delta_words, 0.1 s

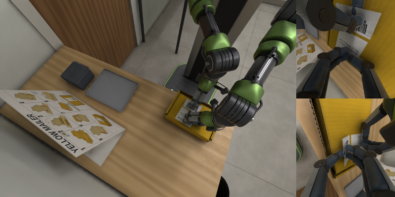R 183 581 232, -28 85 -45, -45 -53 -72, 0, tips 0 -9 146, 12 8 147, -12 7 148. L 144 592 158, -60 77 22, 72 64 -27, 0, tips 0 -1 142, 12 0 144, -12 -2 145. Base. Camera 670, -4 91 41, 100 5 0

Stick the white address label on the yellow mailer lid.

R right 3 up 3 away 2 tipaway 1 cw 1 tipright 1 open 5t500496500i500504500m500504500 L left 2 down 14 away 3 tipright 1t500502501i500504501m500500500 B500500500
